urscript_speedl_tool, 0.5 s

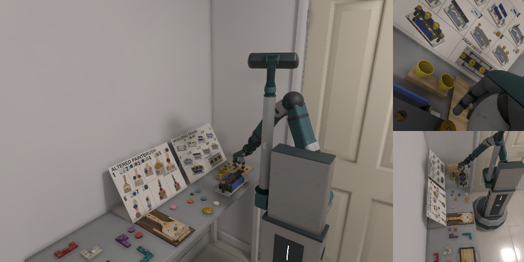R 239 788 1530, 1 100 0, -58 1 81, 20, tips 5 21 124, 15 68 125, 6 43 74. Base. Camera 870, -1 33 94, 100 3 0

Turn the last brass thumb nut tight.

speedl(in_tool([0.033, -0.063, 0.001, -0.01, 0.00, -0.07]), a=5)
rq_move(218)
set_thumb([0.002, 0.001, 0.000])
set_index([0.000, 0.002, 0.002])
set_middle([0.000, 0.000, 0.000])
set_base([-0.001, 0.000, 0.002])
